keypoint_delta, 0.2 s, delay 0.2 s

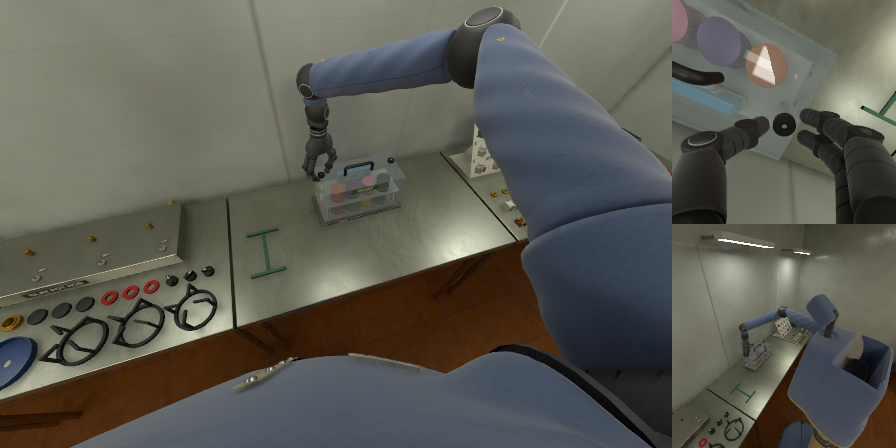R -62 677 746, 0 100 -1, -78 0 -63, 36, tips 0 -30 176, 15 29 178, -15 29 178. Base. Head -2 54. Camera 894, 0 81 58, 100 0 0

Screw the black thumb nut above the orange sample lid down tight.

R499500501458499521540500479t500500500i500501500m500500500 B500500500 E500500
